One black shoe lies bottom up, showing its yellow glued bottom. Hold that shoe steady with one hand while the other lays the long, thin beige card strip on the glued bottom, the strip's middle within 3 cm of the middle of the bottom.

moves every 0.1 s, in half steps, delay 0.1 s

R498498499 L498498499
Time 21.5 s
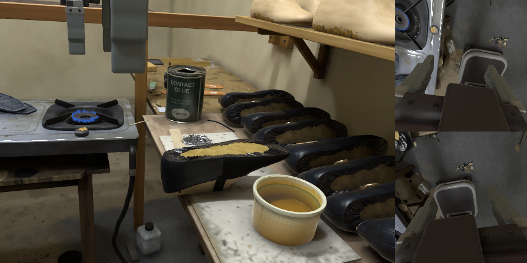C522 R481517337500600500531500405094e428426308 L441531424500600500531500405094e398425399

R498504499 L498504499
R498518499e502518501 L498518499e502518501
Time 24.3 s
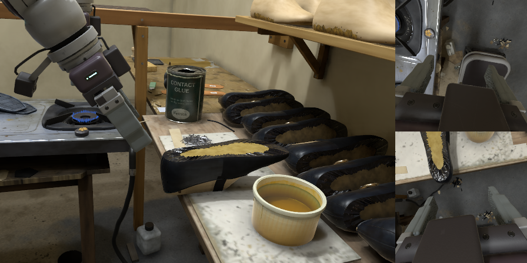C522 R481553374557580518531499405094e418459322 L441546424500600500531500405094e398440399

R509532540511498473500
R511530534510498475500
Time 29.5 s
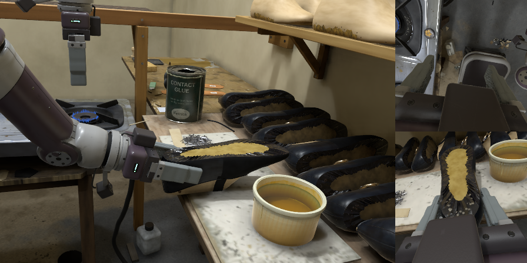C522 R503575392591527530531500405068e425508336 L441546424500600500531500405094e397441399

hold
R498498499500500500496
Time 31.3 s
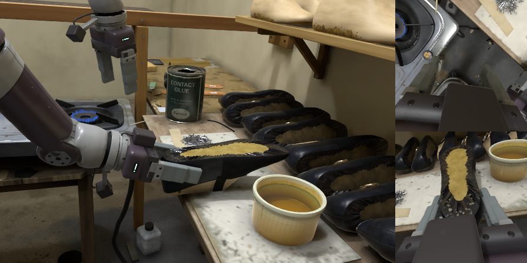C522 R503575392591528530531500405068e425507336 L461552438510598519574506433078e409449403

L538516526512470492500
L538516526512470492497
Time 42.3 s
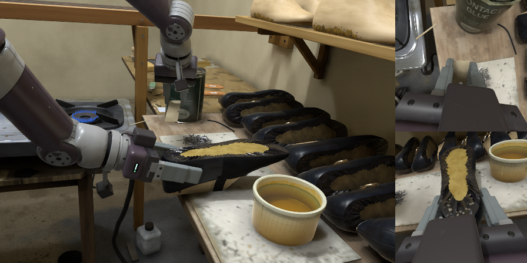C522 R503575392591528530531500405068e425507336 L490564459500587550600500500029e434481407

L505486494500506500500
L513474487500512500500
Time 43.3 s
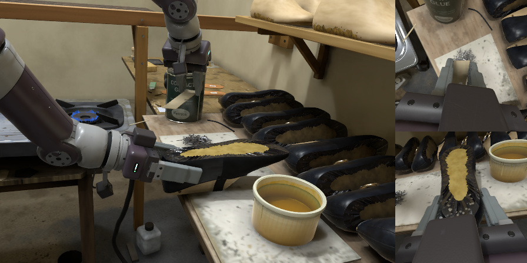C522 R503575392591527530531500405068e425507336 L502553446517586548595500468029e432473400

L535484453500530500500
L536484452500530500500
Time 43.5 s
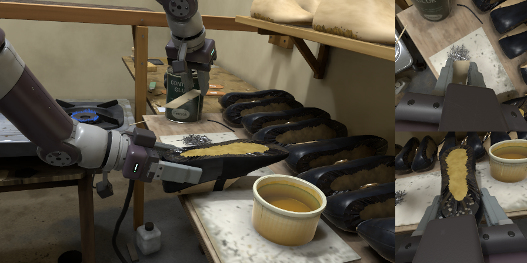C522 R503575392591527530531500405068e425507336 L505552443520586547592500460029e432473399

L536486452501530498500
L537488450501530498500
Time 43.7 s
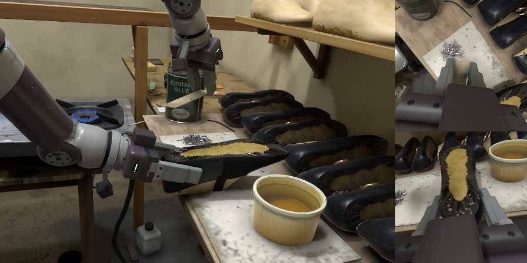C522 R503575392591528530531500405068e425507336 L509550438525586544587500450029e433472397

L536488449501530498500
L537490448501530498500
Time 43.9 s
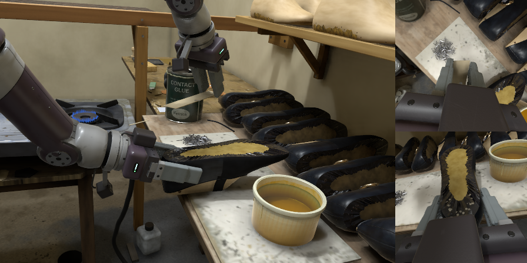C522 R503575392591528530531500405068e425507336 L513549433530586542581500441029e433472395

L537494448498530499500
L537498448498530499500
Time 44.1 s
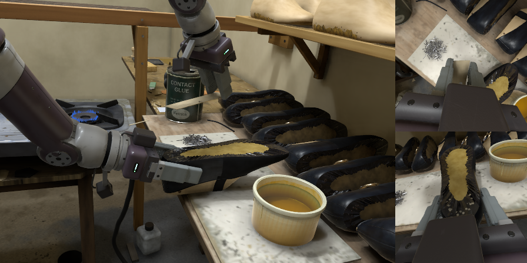C522 R503575392591528530531500405068e425507336 L518549426536586537572500430029e434472393

L536502449501530498500
L536504449501528498500
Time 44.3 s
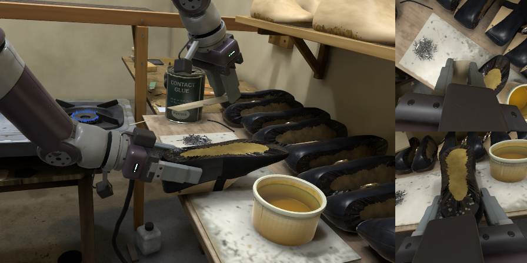C522 R503575392591528530531500405068e425507336 L521549422539586534566500425029e434473392

L533508452501528498500
L531508455500526497500
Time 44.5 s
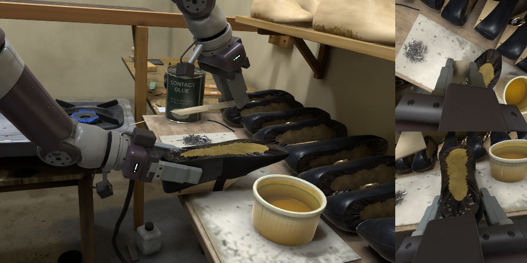C522 R503575392591528530531500405068e425507336 L524550416542585530558500418029e436474390

L529512457500526497500
L527514460500524500500
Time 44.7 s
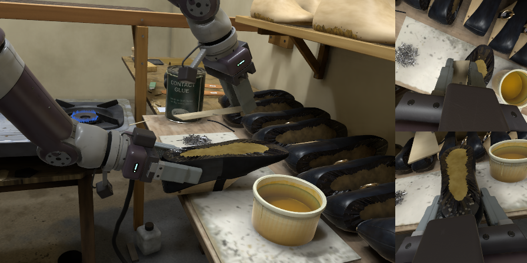C522 R503575392591528530531500405068e424507336 L528551412546585526550500413029e437476389

L524518463500520500500
L522520466500518497500
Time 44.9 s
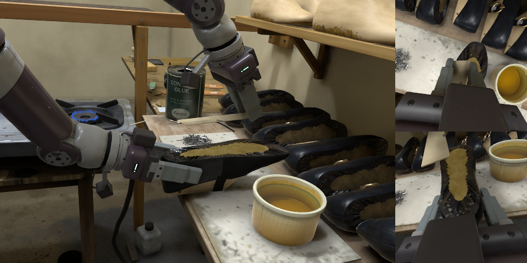C522 R503575392591528530531500405068e424507336 L531553408548585522542500409029e438479388

L517524473500516497500
L512522482501512498500
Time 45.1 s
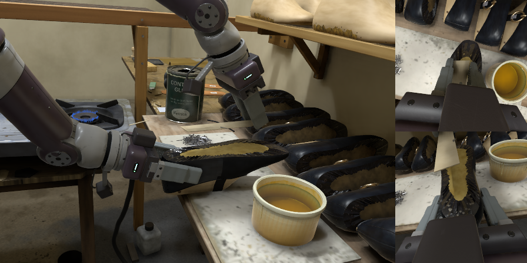C522 R503575392591528530531500405068e424507336 L533555404549585519536500407029e440481387

L505514491500506500500
hold
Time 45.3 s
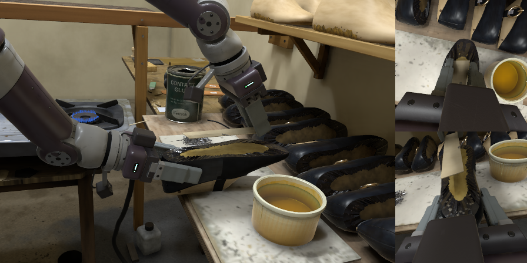C522 R503575392591528530531500405068e424507336 L534558403550585518532501405029e440484387

L498498499
hold
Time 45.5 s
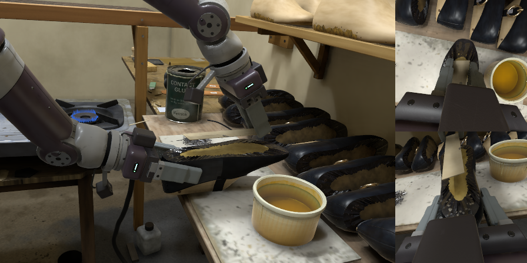C522 R503575392591528530531500405068e424507336 L534558403550585517532500405029e441484387

L497498500
L495496506
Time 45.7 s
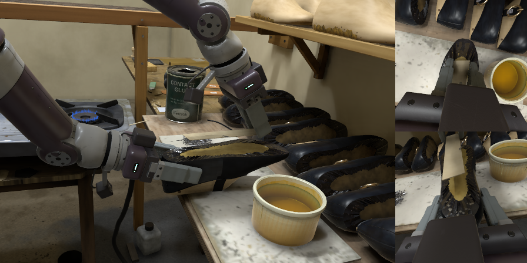C522 R503575392591528530531500405068e424507336 L534558403550585517532500405029e441484387

L494496513
L493496522
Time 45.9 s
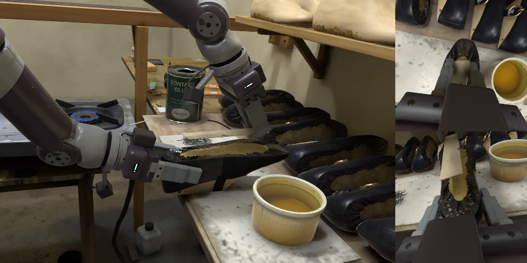C522 R503575392591528530531500405068e424507336 L534558404550585517532500405029e440484388

L489494530
L487494536
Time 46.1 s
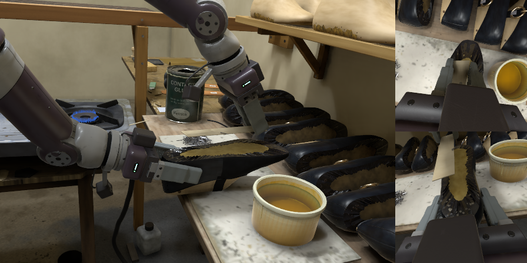C522 R503575392591528530531500405068e424507336 L533558406550585517532500405029e440484388

L486494540
L485498544
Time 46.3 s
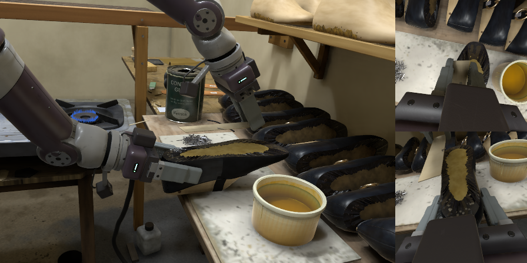C522 R503575392591528530531500405068e424507336 L532557412550585517532500405029e439482392

L483498550500502500500
L483500553
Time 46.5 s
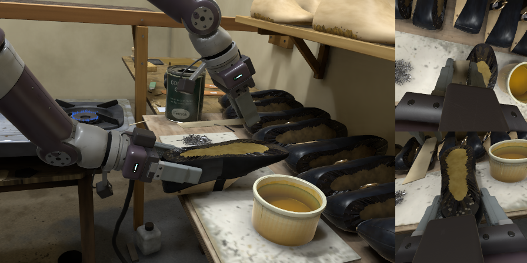C522 R503575392591528530531500405068e424507336 L531557415550585517532500405029e439481393

L483502556
L481506559502502501500
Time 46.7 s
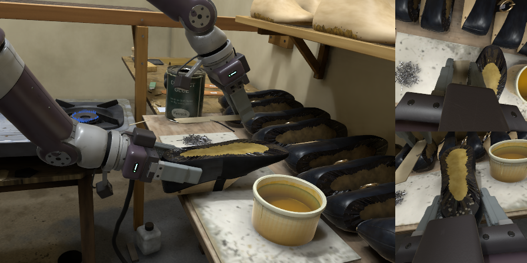C522 R503575392591528530531500405068e424507336 L529558421551585516531500405029e438481396

L481508559
L483510560500502500500
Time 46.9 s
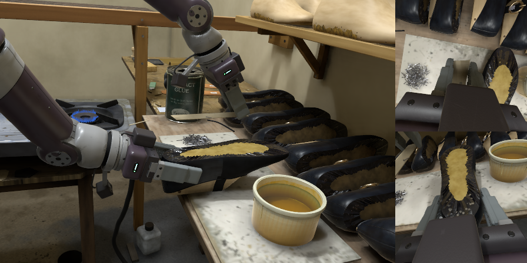C522 R503575392591528530531500405068e424507336 L527558428550585516530500405029e437481400

L485512560500502500500
L487516558
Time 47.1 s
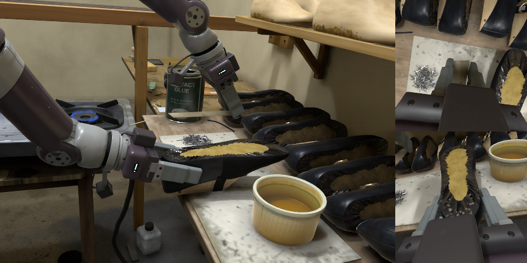C522 R503575392591528530531500405068e424507336 L525560434550585516530500405029e436482404

L488522557500502500500
L489526552
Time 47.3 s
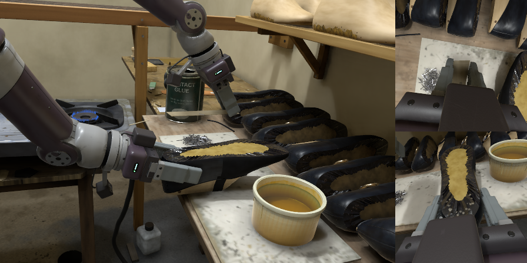C522 R503575392591528530531500405068e424507336 L524562441550585515529500404029e436485407

L487530551500502500500
L489530545
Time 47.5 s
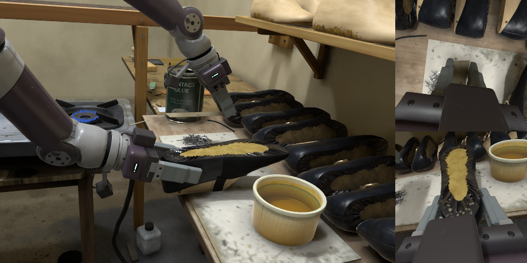C522 R503575392591528530531500405068e424507336 L523566448550585514528500404029e436490413

L490530541500502500500
L489530532
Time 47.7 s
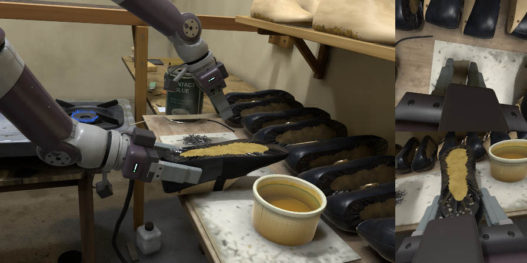C522 R503575392591528530531500405068e424507336 L522569451550585514528500404029e435492414

L489530527
L491528521503502500500
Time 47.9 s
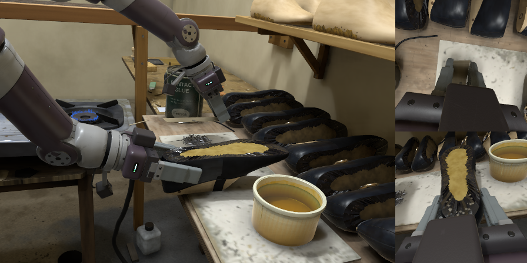C522 R503575392591528530531500405068e424507336 L521573455550586514527500404029e435496417

L495526516
L497520510
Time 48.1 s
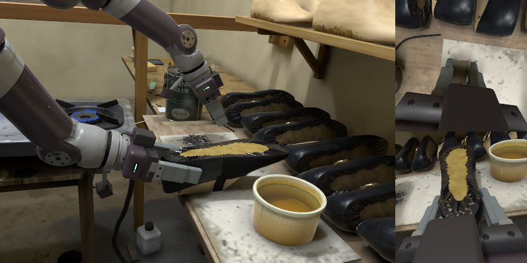C522 R503575392591528530531500405068e424507336 L520576457550585514526500403029e435499418

L495516506
L496508502510498503500
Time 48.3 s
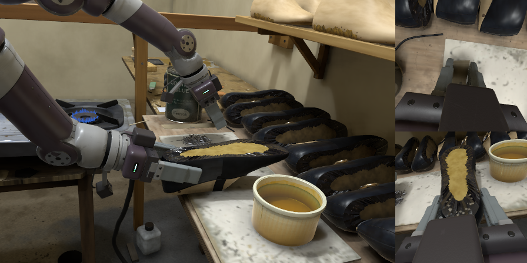C522 R503575392591528530531500405068e424507336 L520578458550585514526500403029e435502419

L498502499522498507500
L500496497528500507500
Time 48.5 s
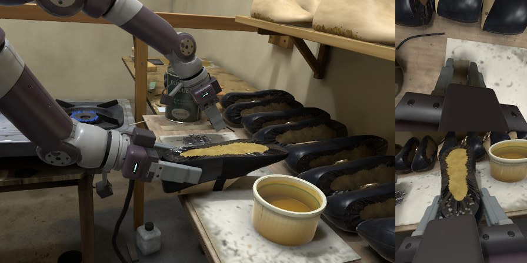C522 R503575392591528530531500405068e424507336 L520579459549585518526505404029e435503418

L498496496528500507500
L498496496529500508500
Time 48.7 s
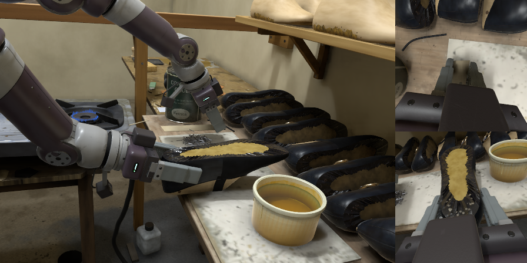C522 R503575392591528530531500405068e424507336 L520579459547584527526516405029e436502416

L499498494528500510500
L500494497528500507500
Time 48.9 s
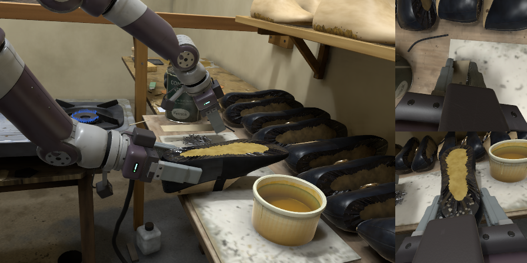C522 R503575392591528530531500405068e424507336 L520579458544583535525526407029e437501413

L500494497528498507500
L498496496529498508500
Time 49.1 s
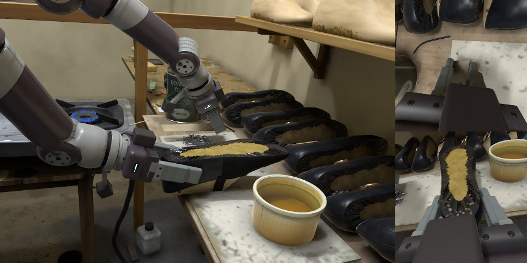C522 R503575392591528530531500405068e424507336 L520579458542579545524538411029e438502409

L499498494529500508500
L499498494528500507500
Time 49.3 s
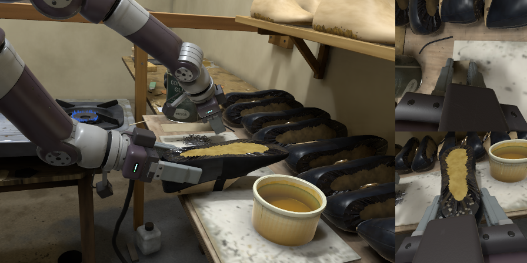C522 R503575392591528530531500405068e424507336 L520579458540576551523546414029e439503408

L501498496528500507500
L501498496529500508500
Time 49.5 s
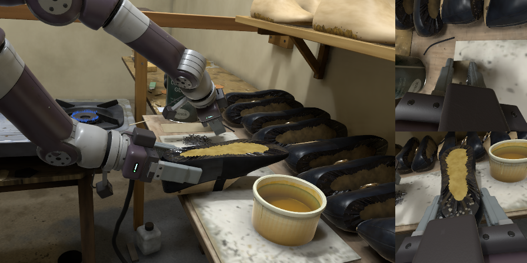C522 R503575392591528530531500405068e424507336 L520579457537571560521557420029e440507404

L500500497528498507500
L498498496517498504500
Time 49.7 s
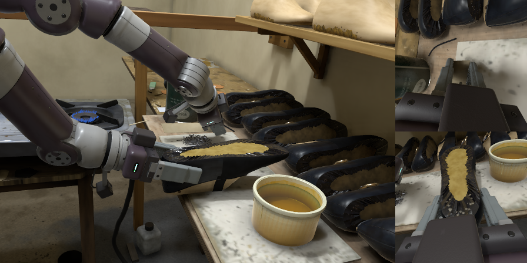C522 R503575392591528530531500405068e424507336 L520579457536566566520563425029e440509402

hold
hold
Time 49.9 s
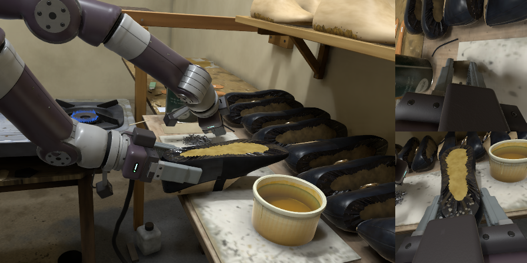C522 R503575392591528530531500405068e424507336 L520579457535563569520567429029e440512400

hold
L498492499496502499500
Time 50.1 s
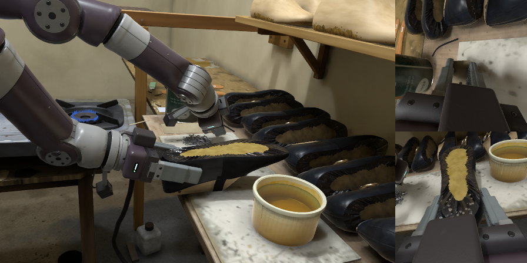C522 R503575392591528530531500405068e424507336 L520579457535563569520567429029e440512400

L498484499491502498500
L498476496488500496500
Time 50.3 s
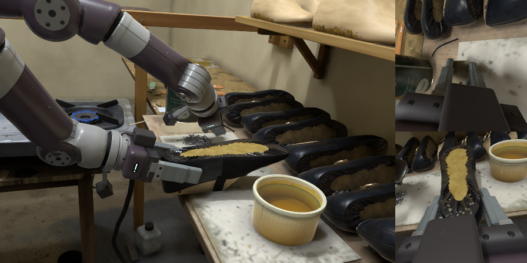C522 R503575392591528530531500405068e424507336 L520578457535564568520566427029e440511401

L498474493485498496500
L500470490484500495500
